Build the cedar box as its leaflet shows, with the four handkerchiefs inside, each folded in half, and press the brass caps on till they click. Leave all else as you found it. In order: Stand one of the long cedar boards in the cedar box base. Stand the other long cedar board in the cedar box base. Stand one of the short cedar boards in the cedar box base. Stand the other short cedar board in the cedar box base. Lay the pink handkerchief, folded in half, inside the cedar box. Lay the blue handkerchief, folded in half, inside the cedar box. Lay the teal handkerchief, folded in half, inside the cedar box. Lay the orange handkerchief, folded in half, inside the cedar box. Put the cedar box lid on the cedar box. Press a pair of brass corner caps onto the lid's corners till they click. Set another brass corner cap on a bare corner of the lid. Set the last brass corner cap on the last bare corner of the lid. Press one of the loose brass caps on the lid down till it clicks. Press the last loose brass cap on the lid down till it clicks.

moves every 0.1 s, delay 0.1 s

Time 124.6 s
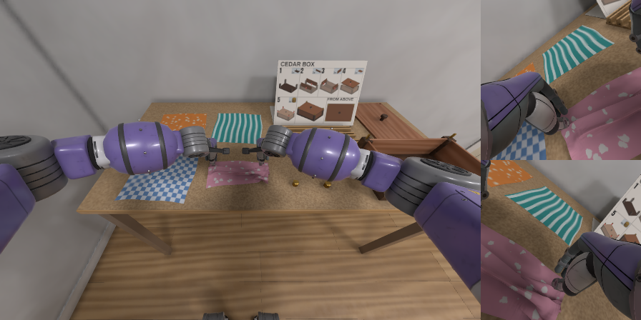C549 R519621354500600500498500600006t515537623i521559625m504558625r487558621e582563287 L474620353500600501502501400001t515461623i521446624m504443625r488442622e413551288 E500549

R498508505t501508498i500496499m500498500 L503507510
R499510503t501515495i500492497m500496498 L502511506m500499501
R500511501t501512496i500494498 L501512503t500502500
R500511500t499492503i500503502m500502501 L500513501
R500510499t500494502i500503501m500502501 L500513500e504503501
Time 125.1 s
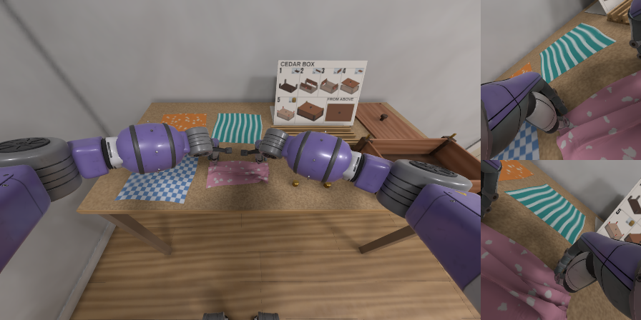C549 R519626356500600500498500600000t516544622i521556624m504555624r487558621e580566287 L474625356500600500502500400006t515464624i521443625m504443626r488442622e416554289 E500549

R500508500t499492503i500501501m500503502 L500511500
R500506500 L500506501500500500500
R500504500 L500504500
Rt500499500
R500503499499500500500m500501500 Lm500499500
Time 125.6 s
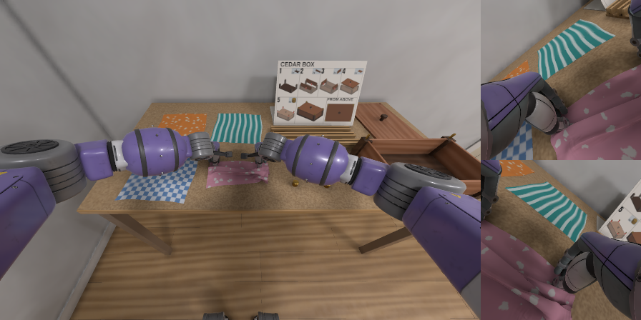C549 R519628356500600500498500600006t515536624i521557625m504557625r487558621e580567287 L474628357500600501502501400006t515464624i521443625m504443625r488442622e417555289 E500549

Rt500498500
hold
Ri500501500
R500503501 L500502502
R500503504 L500502504i501499501
R500502507 L500502507
R500503510 L499502509
R500503512t501503500 L499502511t501496500
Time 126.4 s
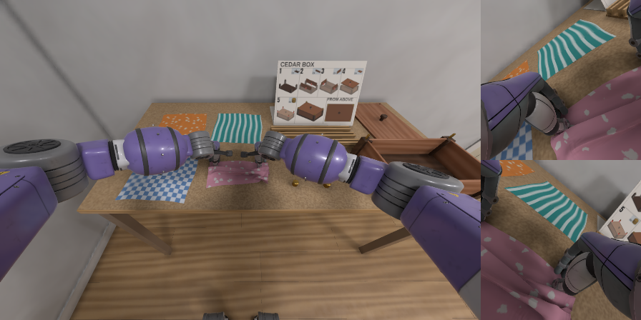C549 R518628358500600500498500600011t514532625i521558625m504558625r487558621e578566288 L475628359500600500502500400009t515467625i521444625m504442625r488442622e418555290 E500549

R501503512t502507499 L499502511i500498500
R501503513t502511498 L499503512t501494499i500498500
R501503513t502513497 L499503512t501492498
R501503513t502512497 L499503512t501490498i499500500
R500503512t502511497 L500503511t501490498
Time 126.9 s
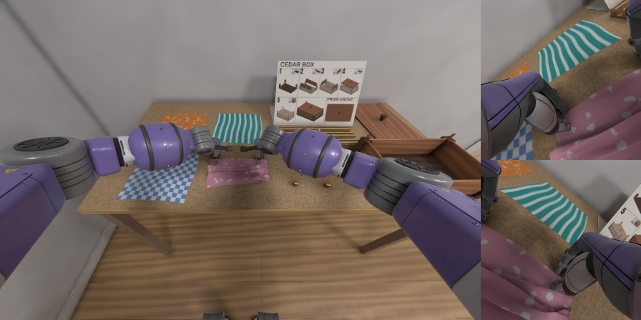C549 R518628363500600499498501600009t515534625i521558625m504558625r487558621e574566290 L474628363500600500502500400011t515468626i522442626m504442625r488442622e421555292 E500549

R500502512e493496505 L499503511t501490498i500501500
R500502511 L499503511t501491497
R501501512t499497501 L499503511
R500501511t499495502 L499502511
R500501511t499495502 L499501510t500501500
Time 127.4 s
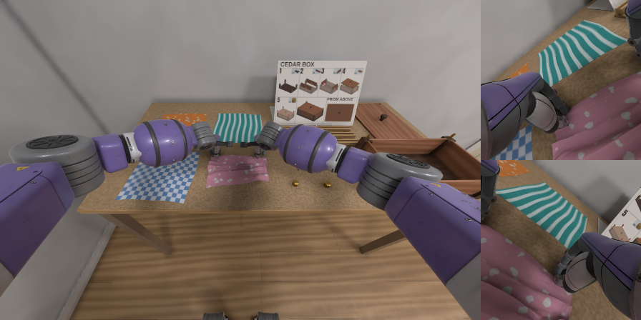C549 R518628369500600500498500600001t516540623i521556625m504557625r487558621e571564292 L474629368500600500502500400000t516459623i521445625m504444624r488442622e425555293 E500549

R500502511t499498501 L500501510t500505502i500497501
R501503511 L501501510
R501503511t500505498 L500501511t500504501i500497501
R501504510t500508498 L499502509t500501500
R501504508t500509497 L500502507i500500499
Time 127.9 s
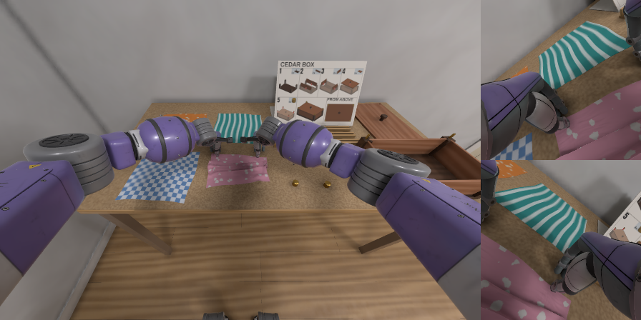C549 R518628374500600499498501600013t515530626i521558625m504558625r487558621e566563294 L474628374500600500502500400009t515467625i521442626m504442625r488442622e428555294 E500549

Rt501510497 Lt500496499i500501499
R501503503t501511497 L499503503t500495499
Rt500509498 Lt500494498
Rt500504499i500498500m500499500r500496500 Lt500493498
Rt501503499i500496499m500498499r500494500 Lt501492498
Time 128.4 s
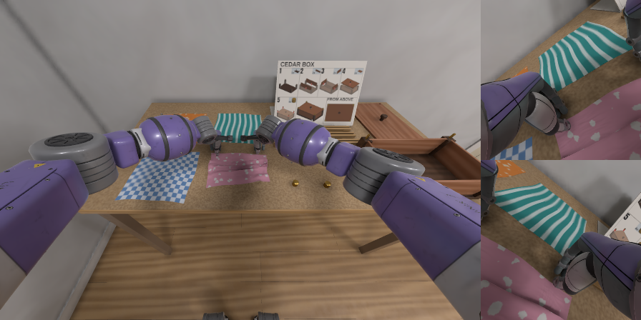C549 R518628375500600500498500600001t515541623i521557625m504557625r487558621e565563294 L474628374500600500502500400009t515467625i521443625m504442625r488442622e429556295 E500549

Rt500495501i500501500m500501500r500501500 Lt501493498
R500502500m500501500
Ri500503501 Lt500494498
Rt500498501 Lt500496499
R500499500 L500499500t500499500m500501500r500505500
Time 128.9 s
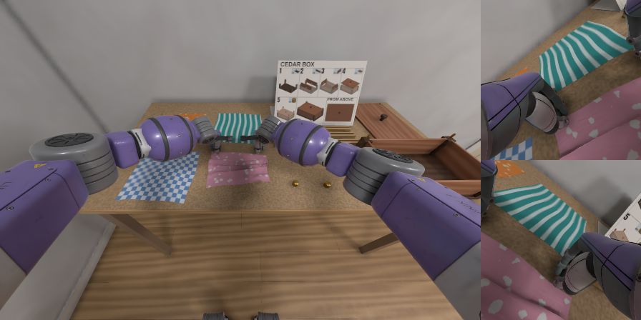C549 R518628375500600500498500600004t515537623i521556625m504557625r487558621e566563294 L474629375500600500502500400001t515460623i521443625m504443625r488442622e429556294 E500549

R500495499t500498501i500503501 L500493499t500498499i500502499
R500489498i500503501 L500486497t500504501i500500501m500499500r500499500e493489501
R500482495i501500500 L500481491t500505502i500499501m500499500
R501482490t500501500i500499499 L500483484r500496500
R501489483t500501500 L500490477
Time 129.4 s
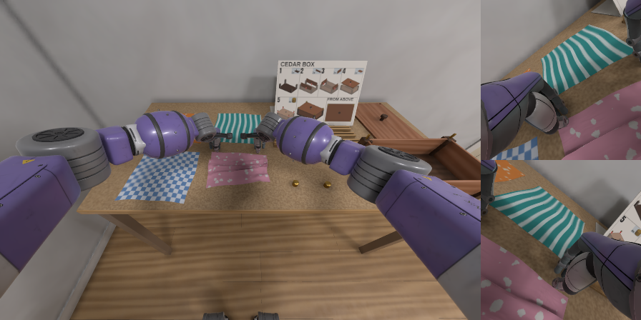C549 R518623374500600500498500600008t515535624i521558626m504558625r487558621e570562293 L474623372500600501502501400005t515463624i521443626m504442625r488443622e424552294 E500549

R501495479 L500496473
R500499476e518500494 L500500471
R500500476 L500501471
R501500477 L500501471e485498492
R501500477 L500500471
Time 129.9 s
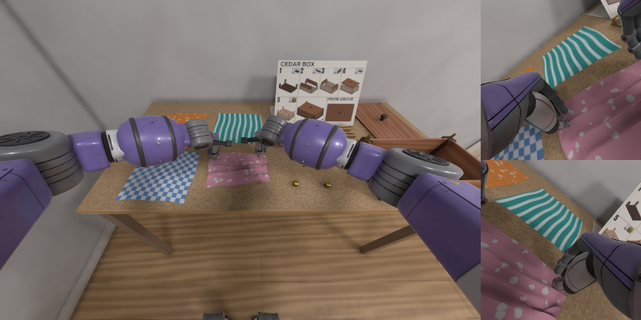C549 R519621362500600500498500600006t515536624i521558625m504558625r487558621e579562290 L474621357500600501502501400006t515464625i521443626m504442625r488442622e414551289 E500549

R501500476 L500500472
R500502476 L500502471
R500503477 L500501471
R500507481 L499505475
R501514486 L500514480e496505496
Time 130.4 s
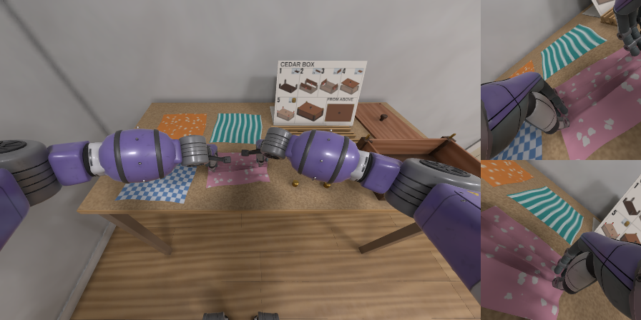C549 R519622350500600500498500600006t515536624i521558625m504558625r487558621e585564285 L474621342500600501502501400006t515464625i521443626m504442625r488442622e408553284 E500549

R501518492 L500519487
R500516497 L501517494
R499511500 L500512499
L500507500
hold
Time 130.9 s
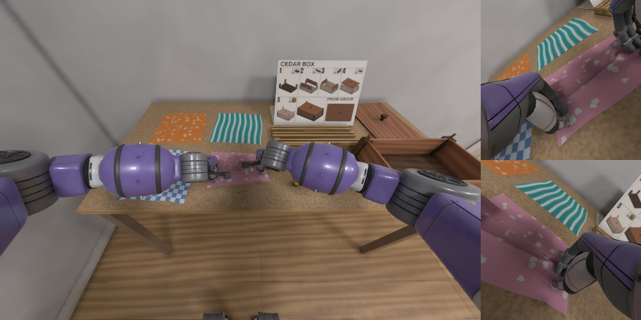C549 R519628347500600500498500600007t514536625i521558625m504558625r487558621e584567284 L474628337500600501502501400006t515464625i521443626m504442625r488442622e408556283 E500549

hold
R500503498 L500502499
R500503495t501500500m500500501 L500502497
R501502491e504499498 L500502494
R501502488e505499497 L500502492
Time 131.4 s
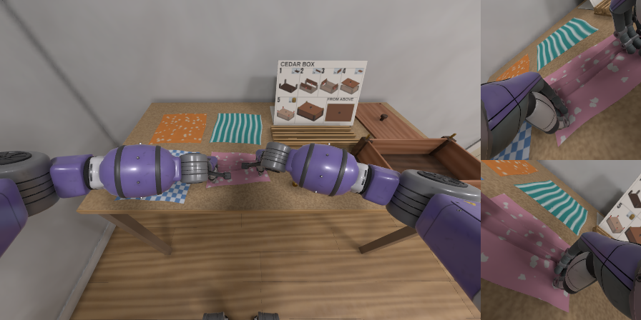C549 R519628345500600500498500600006t515537624i521558625m504559626r487558621e585567283 L474628336500600501502501400007t515464624i521441626m504442625r488442622e408556283 E500549

R501503487e505501496 L500503490i500502499
R500503487m500497499e504502496 L500503490i500503499
R500503486 L500503490i500505498
R500503486 L499503490
R501503487m500497499 L499502490i499506498
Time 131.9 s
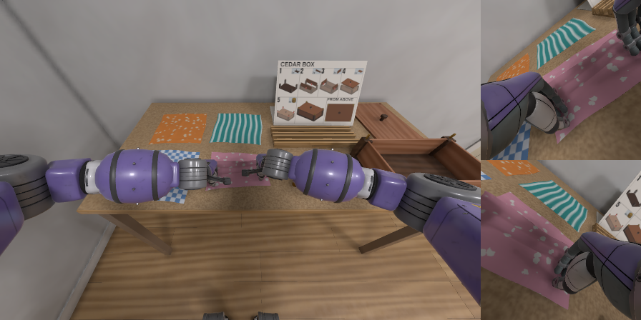C549 R519628339500600501498499600007t515537624i521558625m504559626r487558621e588568281 L474628332500600501502501400004t516461624i521443625m504442625r488442622e407557282 E500549

R501503486m500497499 L500502490
R500503487m500497499 L500502491i500500501
R500502487t499498501 L500502491t499504501i500498501
R500502486t499496501 L500502491m500501500
R501502487m501500500 L500502490t499505501i500499500
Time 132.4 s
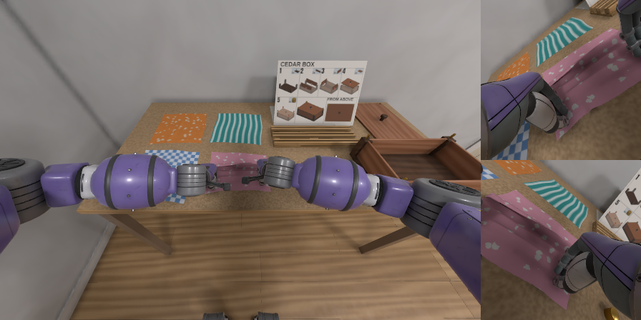C549 R519628333500600500498500600003t515539624i521558625m504556625r487558621e590569279 L474628328500600501502501400004t515461624i521443625m504442625r488442622e406557280 E500549

R500502487t499495501i500499500m500501500 L500502490
R500502487t499495501 L499502491t499505501
R500502487t500495501m500501500 L499502491t499506501
R501502487t500496501i500497500m500501501e503500498 L500502490
R501503486e503499498 L500502490t499506501
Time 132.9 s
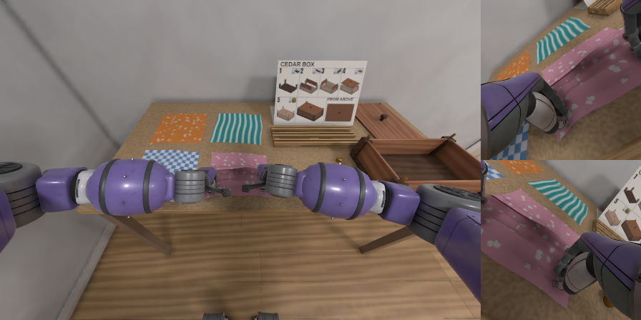C549 R519628327500600501498499600009t515535624i521560626m504557625r487558621e592570277 L475628324500600501502501400004t515463624i521443625m504443625r488442622e404558279 E500549

R501503486 L500502491
R500503486t500501500i500494499 L500502491
R500503486t500502500i500493499 L500502490t499505502i501498501
R500503486i500493498 L499502490e499499500
R501504486 L499502490
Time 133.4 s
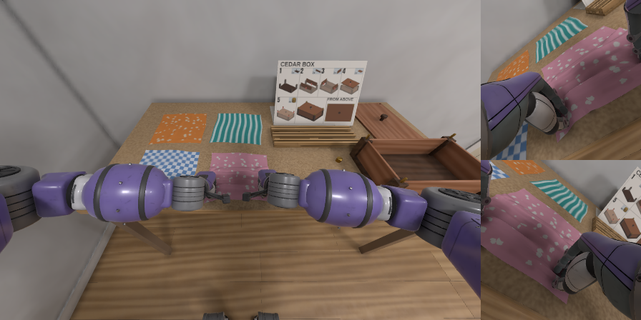C549 R520628320500600501498499600006t515536625i522558626m504557626r487558621e593570275 L475628319500600501502501400005t515463624i522442626m504443625r488442622e404558278 E500549

R501503486i499494497 L500502490t500506501
R500503486 L500502490
R500503489t500498500i500501500m500499499 L500502492t500507501
R500503492i500504501m500498499 L500502494i499499500
R501503495t500497500 Li499500500
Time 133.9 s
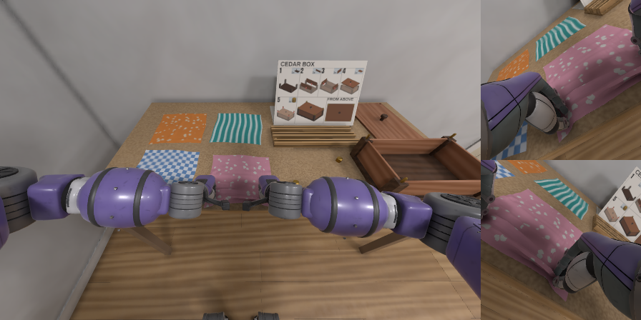C549 R520628316500600501498499600004t515539624i521556625m504558625r487558621e594571273 L475628316500600501502501400010t515466625i521440626m504443625r488442622e403559277 E500549

L499503498
Rt500496501i500501501 Li500502499
R500502498t500496501 Lt500502500i500503499
Rt500492501i500505501m500502500r500504500 L499502499t500505500i500499499m500497500r500497500
R500498499t500486500i500512500m500509500r500509500 L499498499t500511500i500492500m500491500r500491500
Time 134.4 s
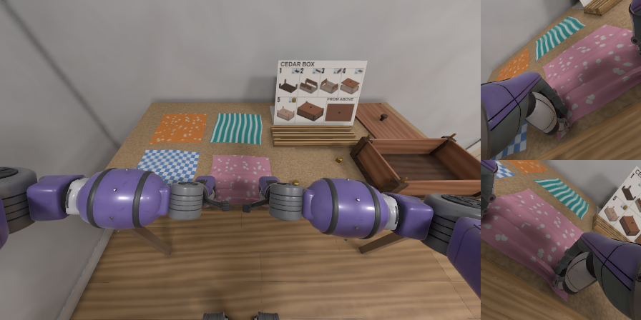C549 R520628315500600500498500600008t515535624i521557626m504558625r487559621e594571273 L475628315500600501502501400009t515466624i521442625m504442625r488441622e403559277 E500549

R500493500t500480500i500520499m500513500r501509500 L499492500t500519500i500486500m500487500r500488500
R501485503t500479499i500521499m500513500r501513500 L500484504t500519499i500483500m500487500r500486500
R501482506t500490500i500511500m500513501r500511500 L501481508t500510499i500487500m500487500r500490500
R503486512500501500500t500498500i500503500m500509500r500510500e500490507 L501486514500501500500t500502500r500492500
R504492518500502500500m500505500e499491507 L500493520500502500500
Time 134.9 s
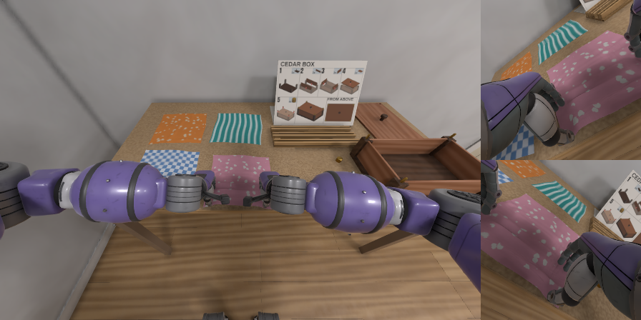C549 R520622318500600500499500600050t515514624i521580625m504577626r488576621e595568275 L475621318500600500501500400048t515486624i521423625m504423625r488424622e402556279 E500549

R505497521500503500500i500499500e498494506 L500498523500503500500
R505499522 L501499524
R505500522500502500500 L501500523500502500500e506494507
R505500522501502500500 L501500524500502500500
R505502521501502500500 L501502523500503500500
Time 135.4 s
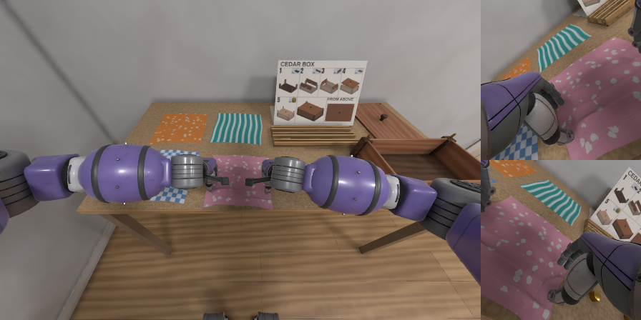C549 R523621329500600500503500600049t515515624i521579625m504578625r488579621e594566278 L475621331500600500497500400048t515485624i521422625m504422625r488422622e405553282 E500549

R505505520500503500500 L501505522
R504511514 L500510517501501500500
R502517508 L500516510
R501517503 L500517504
R500513500 L500513501
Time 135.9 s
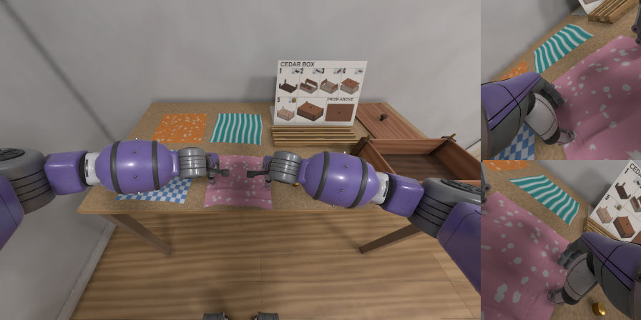C549 R524627336500600500505500600049t515515624i521579625m504578625r488579621e591568278 L475627338500600500495500400048t515485624i521422625m504422625r488422622e408555283 E500549

L500507500
R500502500
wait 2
Rt500503500i500497500m500498500r500498500 Lt501497500i500503500m500502500r500503500
Rt500509500i500492500m500492500r500492500 Lt501491500i500508500m500508500r500509500
Rt500505500i500495500m500495500r500495500 Lt501495500i500505500m500505500r500505500
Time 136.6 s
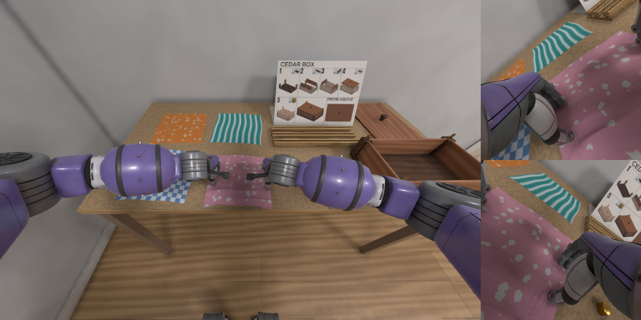C549 R524628336500600500505500600044t515517624i521575625m504577625r488576621e591569278 L475628339500600500495500400044t514484624i521425625m504424625r488425622e408556283 E500549

Rt501512498i500495499r500495500 Lt501486498i500505499r500503500
Rt502524494i500489497m500494498r500496500 Lt503474494i500510498m500504499r500502500
Rt503531490i500484496m500491497 Lt503468490i500515496m500508497r500503500
Rt502523492i500486497m500491498r500496500 Lt502476492i499514497m500509498r500504500
Rt501512496i500491498m500492499r500495500 Lt501488496i499509498m500508499r500506500
